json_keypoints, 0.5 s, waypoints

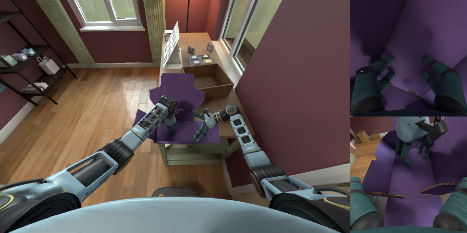R 472 -104 891, -2 82 -57, 99 -6 -12, 112, tips 18 -93 114, 19 98 109, -19 94 113, -19 -94 113. L 498 34 837, 0 0 -100, -89 -45 0, 58, tips 18 37 131, 19 -37 131, -19 -38 131, -19 38 131. Base. Head 0 54. Camera 122 -1 1477, 58 0 -81, 0 -100 0
{"right": {"points": [474.4, -202.6, 959.8, 406.6, -100.2, 899.4, 537.1, -107.9, 883.3], "thumb": [18.4, -92.9, 114.0], "index": [18.6, 97.8, 109.4], "middle": [-18.6, 93.5, 113.5], "ring": [-18.6, -93.6, 113.4]}, "left": {"points": [497.9, 34.7, 957.2, 463.1, 16.7, 837.2, 532.9, 52.3, 837.2], "thumb": [18.5, 37.4, 131.2], "index": [18.6, -37.1, 131.1], "middle": [-18.6, -38.4, 131.1], "ring": [-18.6, 37.9, 131.0]}, "base": [0.0, 0.0, 0.000], "head": [0.001, 0.951]}

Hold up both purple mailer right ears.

{"right": {"points": [467.5, -203.5, 947.6, 407.2, -101.6, 879.0, 538.6, -109.2, 878.4], "thumb": [18.4, -93.0, 114.1], "index": [18.6, 91.4, 114.8], "middle": [-18.6, 92.9, 114.2], "ring": [-18.6, -92.9, 114.1]}, "left": {"points": [497.1, 35.3, 947.7, 461.5, 17.8, 827.8, 532.1, 53.8, 827.7], "thumb": [17.7, 37.6, 131.4], "index": [18.6, -37.9, 131.3], "middle": [-18.6, -37.1, 131.4], "ring": [-18.6, 39.0, 131.2]}, "base": [-0.1, 0.0, 0.000]}
